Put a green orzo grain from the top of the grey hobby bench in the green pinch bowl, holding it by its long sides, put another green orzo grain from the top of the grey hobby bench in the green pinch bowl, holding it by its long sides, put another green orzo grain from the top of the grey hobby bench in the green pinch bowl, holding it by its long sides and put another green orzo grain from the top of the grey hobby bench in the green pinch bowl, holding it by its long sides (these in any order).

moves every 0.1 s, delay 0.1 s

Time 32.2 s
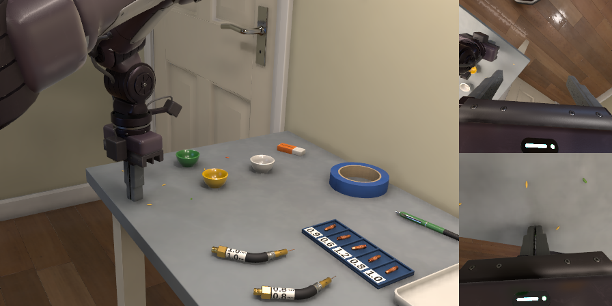C522 R459611473500600500573500431002e486503414 L417541493500600500410500543110e353466451

hold
R500494498
R500487499
R500479501502499500500
R501477502503498499500
R505480506504497499500
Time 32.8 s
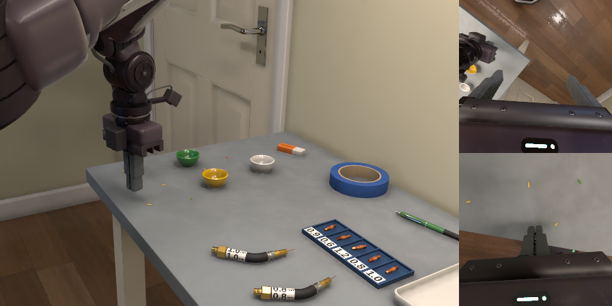C522 R459605473500600502573501432002e487500412 L417541493500600500410500543110e353466451

R508486512505497499500
R513490522506497498500
R518492531506497498500
R521493537506496498500
R523496538506496498500e491515512
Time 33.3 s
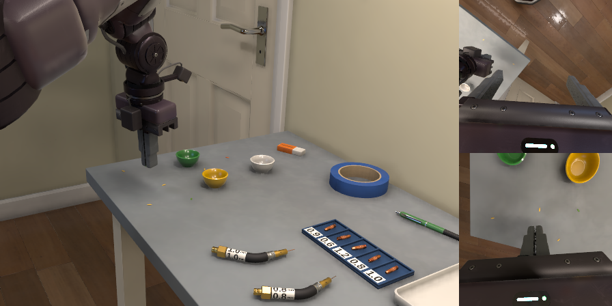C522 R465599485502599511577505437002e487498412 L417541493500600500410500543110e353466451

R523498539507497498500e490519513
R523500539507497498500e487524515
R522503535506497498500
R518505529505497498500
R513506521504498498500e484523512
